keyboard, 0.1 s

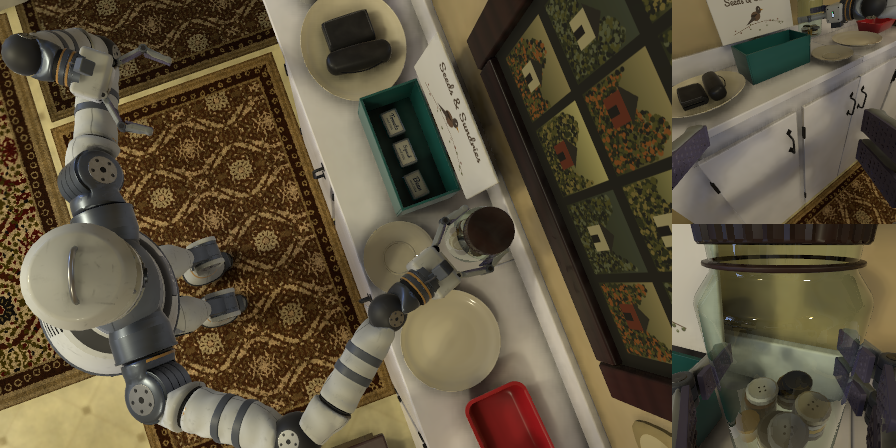R 262 1014 96, 76 15 63, 64 0 -77, 89. L -323 979 341, 92 33 -21, -25 9 -96, 120. Camera 1134, 0 99 11, 100 0 0

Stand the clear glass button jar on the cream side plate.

R> x10
